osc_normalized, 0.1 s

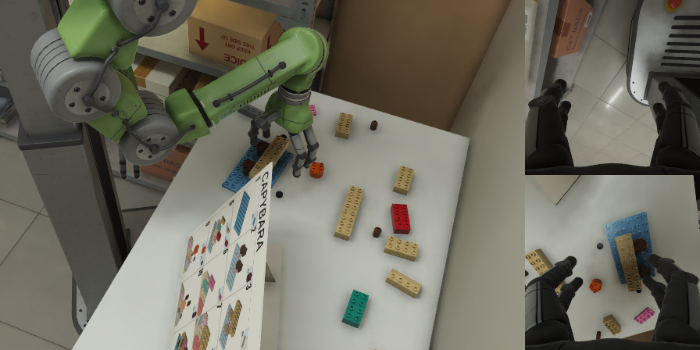R 317 -129 902, -8 -6 -99, -60 80 0, 102, tips 18 -59 147, 18 59 147, -18 56 147, -18 -56 147. L -25 261 485, -8 13 -99, 0 -99 -13, 126, tips 18 74 147, 18 -74 147, -18 -74 147, -18 74 147. Base. Camera 85 -873 1815, 16 59 -79, 98 -18 6

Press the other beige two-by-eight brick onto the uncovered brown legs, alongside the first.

[0.080, -0.071, -0.005, 0.004, -0.019, -0.192, -1.00, 0.000, -0.049, -0.006, 0.000, 0.032, -0.012, 0.000, 0.032, -0.006, 0.000, -0.034, -0.006, 0.000, 0.000, 0.000, 0.000, 0.000, 0.000, -1.00, 0.000, 0.000, 0.000, 0.000, 0.000, 0.000, 0.000, 0.000, 0.000, 0.000, 0.000, 0.000, 0.000, 0.000, 0.000]
